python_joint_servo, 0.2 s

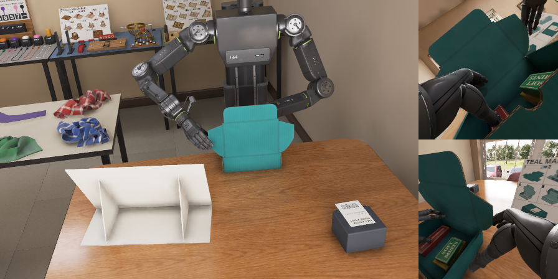R joints 25 60 -42 103 87 -35 22, 499 -197 880, -10 66 -74, 99 15 1, 81, tips 13 -10 103, 17 90 104, 3 90 105, -11 90 102, -23 86 87. L joints 19 26 -67 105 -49 -55 83, 483 9 818, 64 -13 -76, -74 15 -65, 81, tips 12 7 104, 18 -89 104, 3 -89 106, -10 -90 102, -23 -88 85. Torso joints 732. Base. Camera 1971 -150 1666, -88 -3 -47, 1 100 -8
right.servo_j([0.436, 1.040, -0.727, 1.793, 1.520, -0.613, 0.387])
right.gripper.move(0.081)
right.move_thumb(0.013, -0.010, 0.103)
right.move_index(0.017, 0.090, 0.104)
right.move_middle(0.003, 0.090, 0.105)
right.move_ring(-0.011, 0.090, 0.102)
right.move_little(-0.023, 0.086, 0.087)
left.servo_j([0.323, 0.450, -1.170, 1.834, -0.853, -0.960, 1.453])
left.gripper.move(0.081)
left.move_thumb(0.012, 0.007, 0.104)
left.move_index(0.018, -0.089, 0.104)
left.move_middle(0.003, -0.089, 0.106)
left.move_ring(-0.010, -0.090, 0.102)
left.move_little(-0.023, -0.088, 0.085)
torso.move(0.732)
base.move(0.000, 0.000, 0.000)

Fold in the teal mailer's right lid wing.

right.servo_j([0.370, 1.096, -0.736, 1.929, 1.402, -0.555, 0.531])
right.move_thumb(0.013, -0.011, 0.103)
right.move_index(0.017, 0.089, 0.104)
right.move_little(-0.024, 0.089, 0.086)
left.servo_j([0.320, 0.444, -1.172, 1.805, -0.885, -0.948, 1.479])
left.move_thumb(0.013, 0.013, 0.102)
left.move_little(-0.023, -0.088, 0.086)
torso.move(0.731)
